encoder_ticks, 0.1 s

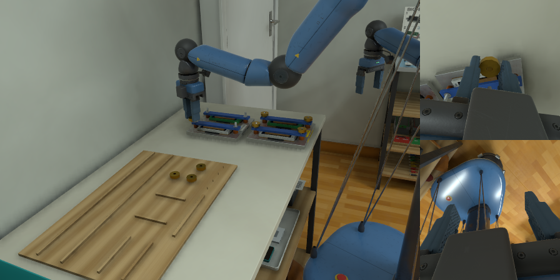R joints 16 -29 137 0 -108 -1, 243 -261 81, 0 0 -100, -26 -97 0, 94. L joints 21 28 78 0 -106 64, 562 402 100, 0 0 -100, 100 -8 0, 29. Torso joints 713. Base. Camera -324 1152 567, 66 -61 -44, -70 -71 -6
2227,1717,3606,2048,820,2038,94,2288,2362,2938,2047,844,2779,29,713,0,0,2048

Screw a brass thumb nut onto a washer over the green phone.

2228,1717,3605,2049,820,2038,94,2221,2385,2900,2046,860,3115,18,713,0,0,2048
